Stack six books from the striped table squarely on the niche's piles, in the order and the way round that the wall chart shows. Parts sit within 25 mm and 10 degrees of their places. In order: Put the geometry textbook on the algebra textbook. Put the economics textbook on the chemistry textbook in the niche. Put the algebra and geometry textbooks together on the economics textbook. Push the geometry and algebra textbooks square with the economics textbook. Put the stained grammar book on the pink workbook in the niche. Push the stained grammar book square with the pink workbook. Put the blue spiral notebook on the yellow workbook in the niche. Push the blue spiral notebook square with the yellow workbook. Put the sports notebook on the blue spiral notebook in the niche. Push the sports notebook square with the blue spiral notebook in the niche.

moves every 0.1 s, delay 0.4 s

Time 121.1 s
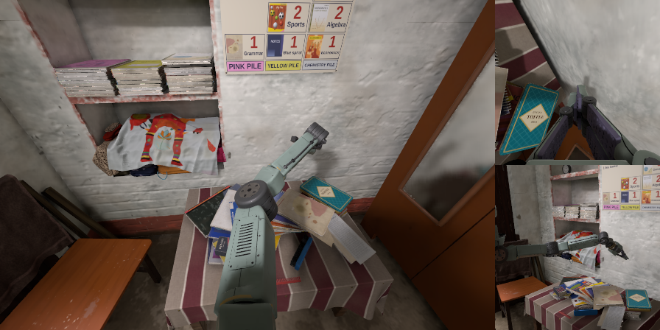C536 R574624449518571568528430566000e507592337 E500536

R492530493494501500500
R496515496497500500500
hold
hold
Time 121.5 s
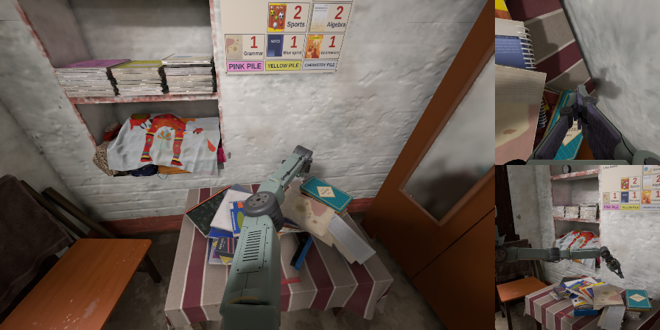C536 R568658445518585550532447578000e513600335 E500536

hold
hold
R500499500
R500496500
R500494500
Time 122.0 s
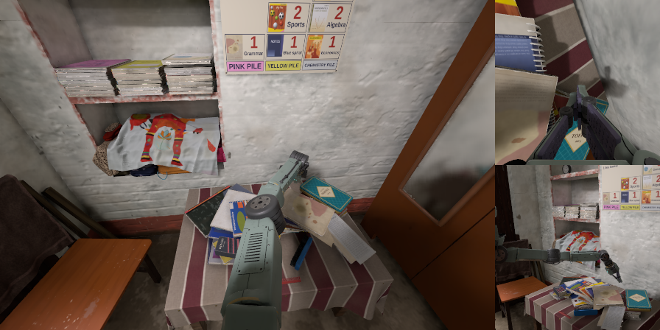C536 R567664443519587547532450580000e514603335 E500536

hold
hold
hold
R500512500
R499526500
